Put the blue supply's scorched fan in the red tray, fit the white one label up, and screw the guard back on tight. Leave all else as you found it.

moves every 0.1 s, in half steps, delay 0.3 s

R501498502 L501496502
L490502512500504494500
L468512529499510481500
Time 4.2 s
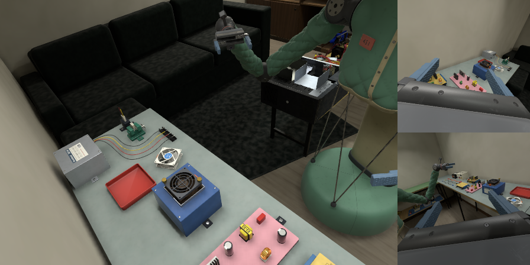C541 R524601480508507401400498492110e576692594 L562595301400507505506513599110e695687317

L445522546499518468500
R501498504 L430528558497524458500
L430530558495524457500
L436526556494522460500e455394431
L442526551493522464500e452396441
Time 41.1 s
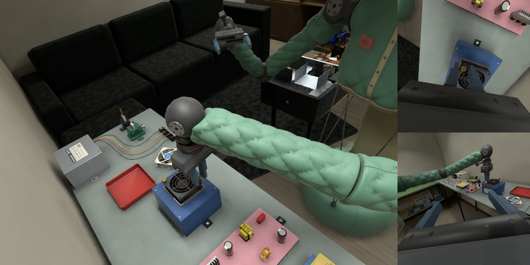C541 R523601480508507401400498492110e576692594 L483637357500600500428499431022e600608314

L485484499500606500500e483432511
L479492501500606500500e478464521
L475500503500606500503e473494525
L475500501500606500500e468502529
L475498501500608500500e470496528
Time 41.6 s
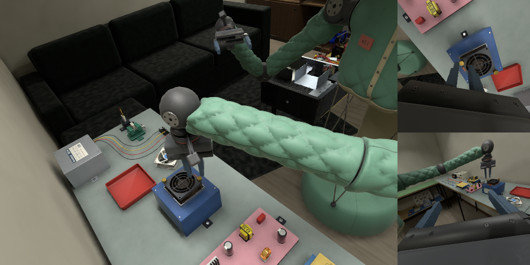C541 R523601480508507401400498492110e577692594 L481631358500600499401500512022e599595314

L477498502500608500500e471502530
Re495504491 L475496503500606500500e469502531
L475498503500606500500
L475494501501608502500
L477500500501608502503
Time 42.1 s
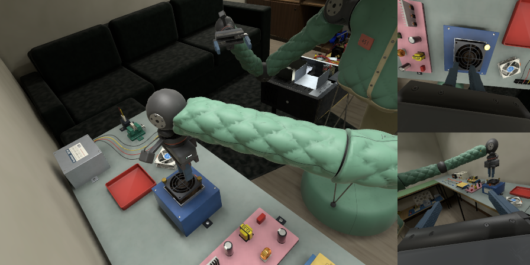C541 R523601480508507401400498492110e576692594 L474631358500600500454500589025e594592319

L475498501500608500500
L475498503500608500500
L475498503500606500500
L475498501500608500500
L475496503500606500500
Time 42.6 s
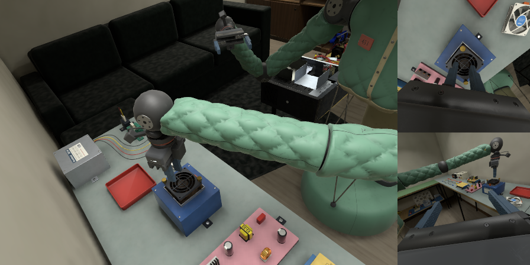C541 R523601480508507401400498492110e576692594 L467631359500600500548500588028e588591324

L477502502501606502500
L487510499501596502500
L496520500500588500495
L499522498500576500500
L502522499500562500494
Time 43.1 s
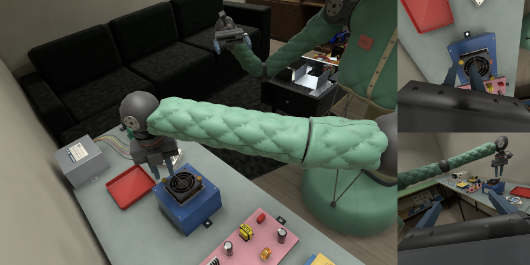C541 R523601480508507401400498492110e576692594 L459632360500600500600500509028e583590331

L502516499500546500500
L503512501500532500500
L504504500500516500500
hold
hold
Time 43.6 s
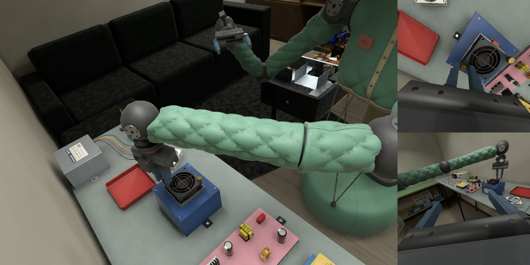C541 R523601480508507401400498492110e576692594 L458637360500600500587500450022e582593332

hold
L502496499501500502478
hold
hold
L504498499
hold
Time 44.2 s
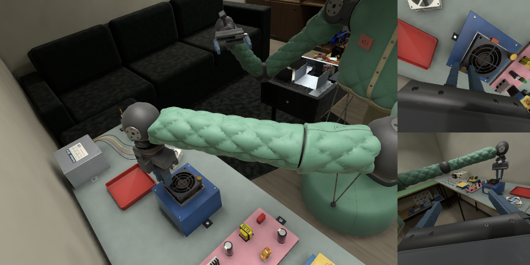C541 R523601480508507401400498492110e576692594 L458639360500600500581500441022e582593331

hold
L504498499500486500500
L504498499500446500500
L504498499500412500500
L504498499500396500500
L504498499500392500500
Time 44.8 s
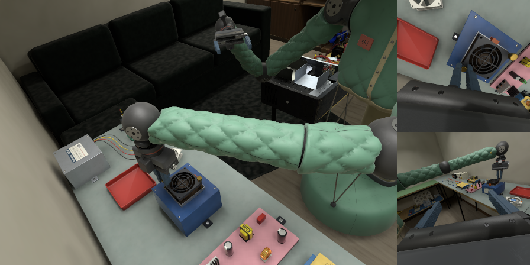C541 R523601480508507401400498492110e576692594 L458638360500600500582500442012e582593331

L504498499500392500500
L504498499500392500500
L504498499500392500500
L504498499500394500500
L504498499500390500500
